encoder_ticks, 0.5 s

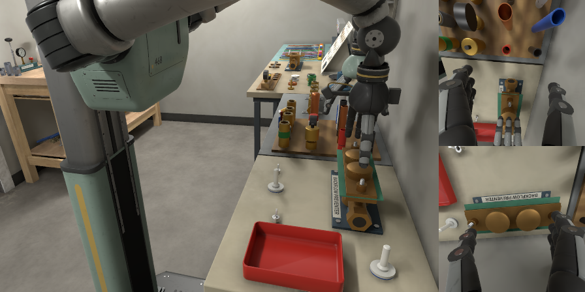R joints 109 2 -115 75 -71 25 73, 582 4 146, -1 1 -100, 0 100 1, 126, tips 0 -74 145, 23 75 146, 0 73 147, -23 74 146. L joints 118 29 -124 91 -70 24 -31, 580 208 165, -2 0 -100, 100 0 -2, 126, tips 0 76 145, 23 -75 146, 0 -74 147, -23 -75 146. Torso joints 763. Base. Camera 483 -725 468, -28 86 -42, 96 28 -5
3291,2075,737,2900,1241,2335,2874,126,0,-74,145,23,75,146,0,73,147,-23,74,146,3387,2376,632,3083,1253,2323,1696,126,0,76,145,23,-75,146,0,-74,147,-23,-75,146,763,0,0,2048

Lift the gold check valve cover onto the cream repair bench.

3256,2066,727,2887,1261,2308,2877,126,0,-72,146,23,73,147,0,72,147,-23,72,147,3387,2376,632,3083,1253,2323,1696,126,0,75,145,23,-74,146,0,-74,147,-23,-74,146,763,0,0,2048
